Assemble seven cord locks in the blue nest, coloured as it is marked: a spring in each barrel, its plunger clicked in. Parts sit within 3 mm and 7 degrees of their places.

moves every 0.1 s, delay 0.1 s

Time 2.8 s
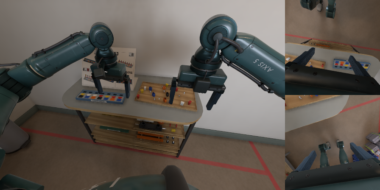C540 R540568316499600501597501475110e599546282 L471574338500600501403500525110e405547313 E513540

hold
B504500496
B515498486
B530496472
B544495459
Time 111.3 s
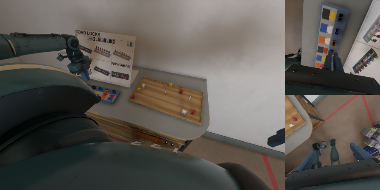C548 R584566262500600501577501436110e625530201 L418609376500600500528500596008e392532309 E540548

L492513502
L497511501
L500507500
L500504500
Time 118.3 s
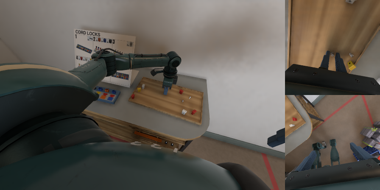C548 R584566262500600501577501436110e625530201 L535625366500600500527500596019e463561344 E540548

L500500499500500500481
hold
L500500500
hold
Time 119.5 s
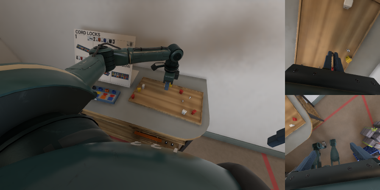C548 R584566262500600501577501436110e625530201 L535615366500600500527500596007e462557345 E540548

L500498500
hold
hold
L495496500
L489492501
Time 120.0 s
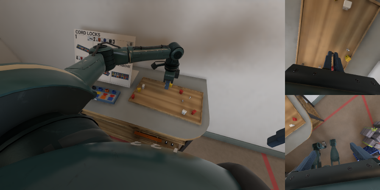C548 R584566262500600501577501436110e625530201 L535614366500600500527500596007e462557345 E540548

L480489502
L470489502
L460491502499500500500
L452494503
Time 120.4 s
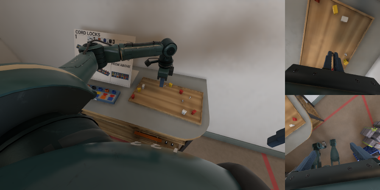C548 R584566262500600501577501436110e624530201 L525610367500600501527499596007e454555346 E540548

L444497504
L440499504
L438500504
L437501504
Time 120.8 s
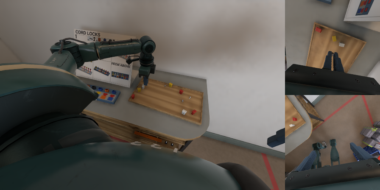C548 R584566262500600501577501436110e625530201 L501608369500600500527500596007e434552342 E540548

L437500504
L439500505
L439500505
L439500505
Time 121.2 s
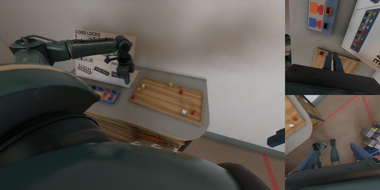C548 R584566262500600501577501436110e625530201 L475609370500600500528500596007e414546332 E540548

L437500505
L438500504
L441500504
L445500505e481488476
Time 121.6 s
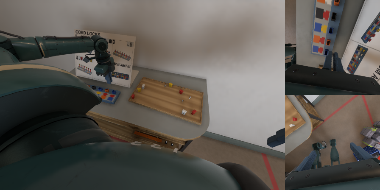C548 R584566262500600501577501436110e625530201 L449609372500600500528500596007e400538320 E540548

L451500504500499500500
L459501504
L468504502
L477508502
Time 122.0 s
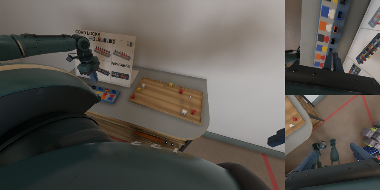C548 R584566262500600501577501436110e625530201 L430609374500600500527500596007e394533311 E540548

L485511501
L492513501
L497511500
L500508500
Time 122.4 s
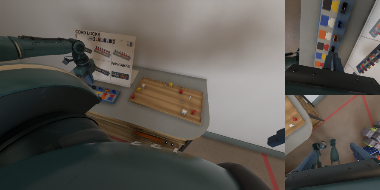C548 R584566262500600501577501436110e625530201 L424613374500600500527500596007e393533310 E540548

hold
L500502500
hold
hold
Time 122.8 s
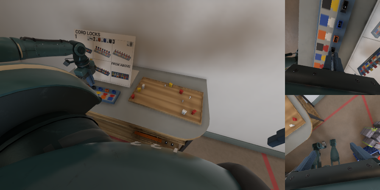C548 R584566262500600501577501436110e625530201 L424615374500600500527500596007e394533311 E540548

hold
L500502500
L500504501500501500500
L500506501
L500506500
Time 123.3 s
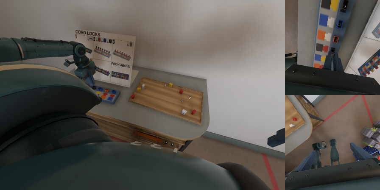C548 R584566262500600501577501436110e625530201 L424616374500600500528500596007e394533311 E540548

L500506500
L500506500
hold
hold
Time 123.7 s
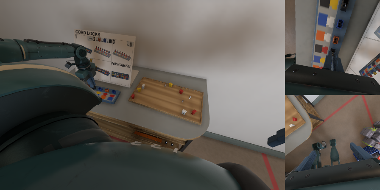C548 R584566262500600501577501436110e625530201 L424619374500600500528500596007e394534312 E540548

hold
L500501500
L500502500500500500514
L500502500500500500512
hold
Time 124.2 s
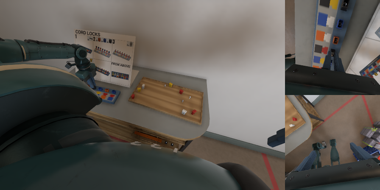C548 R584566262500600501577501436110e625530201 L424619374500600500528500596014e394534312 E540548

hold
hold
L500496500
L501490500
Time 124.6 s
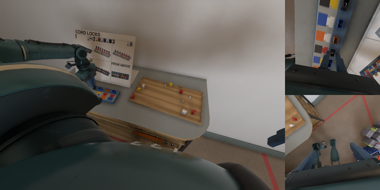C548 R584566262500600501577501436110e625530201 L424619374500600500528500596019e394534312 E540548

L505482500
L511478499
L521481499
L530488499
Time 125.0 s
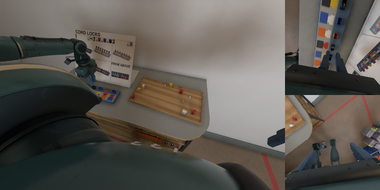C548 R584566262500600501577501436110e625530201 L427612374500600500528500596019e394533311 E540548

L541495499
L549499498
L558500498
L562500499
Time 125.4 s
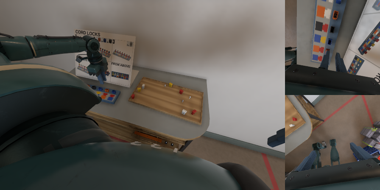C548 R584566262500600501577501436110e625530201 L445610374500600500528500596019e397536316 E540548

L564500501
L564500501
L564500502e541517532
L563500503
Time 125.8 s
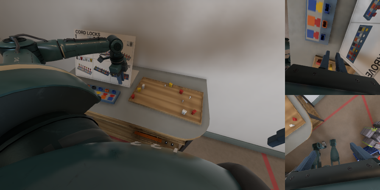C548 R584566262500600501577501436110e625530201 L472610374500600500528500596019e409544329 E540548

L564499504500501500500
L563501504
L563500506
L563500507
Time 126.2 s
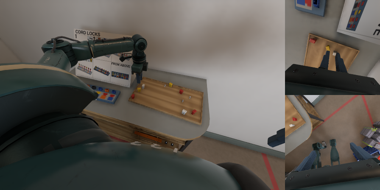C548 R584566262500600501577501436110e625530201 L499610375500600499528501596019e429550340 E540548

L560500507501500500500
L557500507
L549500507
L543500507
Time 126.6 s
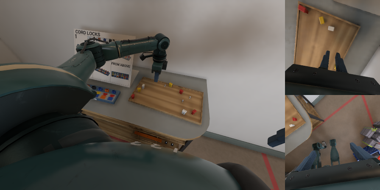C548 R584566262500600501577501436110e624530201 L523610378499600499528501596019e453554346 E540548

L531503506
L522507504501500499500
L514511503
L508513502
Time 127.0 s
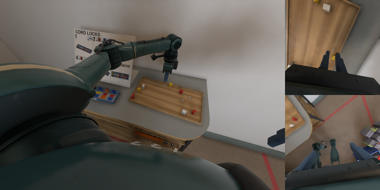C548 R584566262500600501577501436110e624530201 L536611380500600500528500596019e468555345 E540548

L503511501
L501508500
L500505500
hold
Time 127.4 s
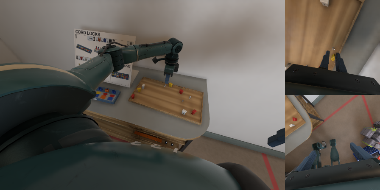C548 R584566262500600501577501436110e625530201 L537616380500600500528500596019e471557344 E540548

hold
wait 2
L497505502
L495510503e497501500
L496515502e499502500
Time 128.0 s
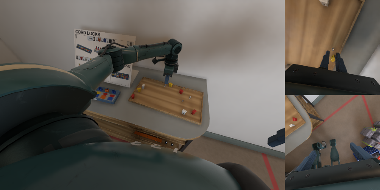C548 R584566262500600501577501436110e624530201 L536617381500600500528500596019e471557344 E540548

L499515501
L500515500
L500511500
L500507500
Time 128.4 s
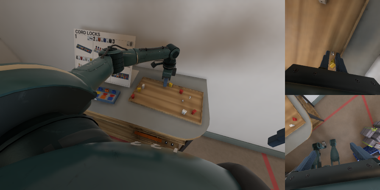C548 R584566262500600501577501436110e624530201 L536623381500600500528500596019e471559344 E540548

hold
hold
L500500500500500500480
hold
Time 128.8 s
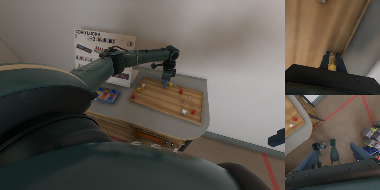C548 R584566262500600501577501436110e625530201 L536624381500600500528500596019e471559344 E540548

hold
hold
L500499500
L500494500
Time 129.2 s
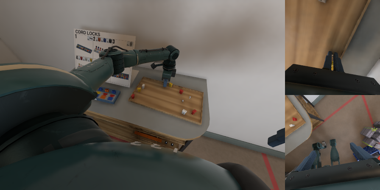C548 R584566262500600501577501436110e625530201 L536625381500600500528500596007e471559344 E540548

L500488500
L501482500
L500479500
L500481500
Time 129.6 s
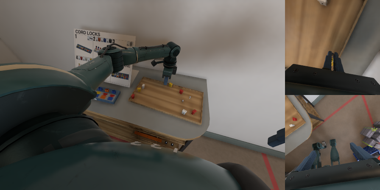C548 R584566262500600501577501436110e625530201 L536619381500600500528500596008e471558344 E540548

L499486500
L500493500
hold
hold
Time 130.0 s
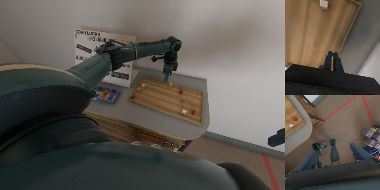C548 R584566262500600501577501436110e625530201 L536614381500600500528500596008e470555345 E540548

hold
L495496499
L489492498
L478489498
L469489497
